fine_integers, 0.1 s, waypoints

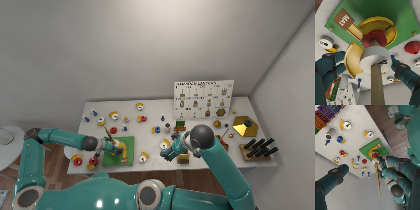R 238 -320 442, 24 34 -91, -82 57 0, 64, tips 0 -41 145, 12 40 146, -12 41 147. L 374 -13 147, 29 -31 -91, 72 70 0, 73, tips 0 47 145, 12 -43 146, -12 -43 147. Base. Camera -14 -261 1112, 57 -2 -82, -6 -100 -1
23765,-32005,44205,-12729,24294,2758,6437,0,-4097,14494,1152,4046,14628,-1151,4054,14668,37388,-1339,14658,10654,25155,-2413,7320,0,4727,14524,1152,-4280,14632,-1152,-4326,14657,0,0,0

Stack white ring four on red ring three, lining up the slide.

23739,-31980,44094,-12829,24191,2770,6501,0,-4119,14496,1151,4134,14629,-1152,4084,14670,37392,-1315,10608,10759,25022,-2389,5871,0,2351,14236,1152,-2241,14403,-1152,-2278,14431,-27,51,0
